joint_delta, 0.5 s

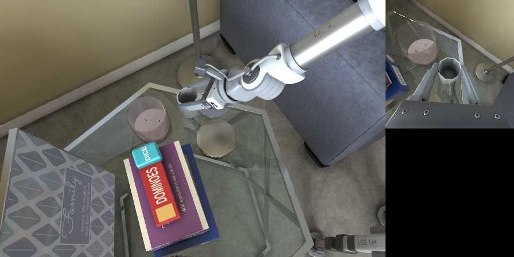R joints 46 69 36 87 -142 19 -73, 685 -246 669, 69 -17 -71, -24 -97 0, 52. Torso joints 159. Camera 555 101 1292, 15 -38 -91, -98 -17 -9

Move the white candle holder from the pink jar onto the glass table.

R500503501499497502501522
